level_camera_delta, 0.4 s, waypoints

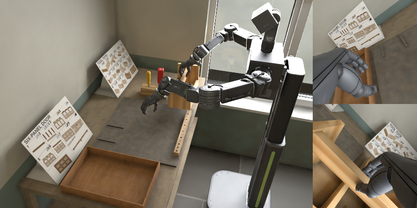R 200 1063 1802, -2 100 -2, -99 -1 17, 12, tips 13 25 104, 18 50 106, 4 49 106, -11 48 103, -23 47 91. L -20 1034 1371, 1 100 0, 100 -1 6, 36, tips 13 -15 104, 17 -64 105, 4 -63 105, -10 -65 102, -24 -66 92. Base. Camera 2134, 1 58 81, 100 -2 0

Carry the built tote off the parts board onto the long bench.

R524510588500500500488t504533484i498478490m500491496r501496498l501499500 L500499500t500500500i500500500l500500500 B500500500
